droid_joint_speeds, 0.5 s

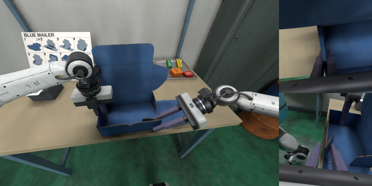R joints 68 75 -84 124 -47 44 -71, 345 -100 49, -2 86 -50, 100 2 0, 30. L joints 85 34 -81 108 -92 97 -106, 420 119 24, 0 0 -100, 1 -100 0, 9. Torso joints 224. Base. Head -7 44. Camera 151 -10 417, 72 -9 -69, -13 -99 0

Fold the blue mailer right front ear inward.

[0.02, 0.27, 0.18, -0.24, 0.32, 0.47, -0.30, 1.00, 0.00, 0.00, 0.00, 0.00, 0.00, 0.00, 0.00, 1.00, 0.000, 0.000, 0.000, 0.000, 0.00, 0.00]
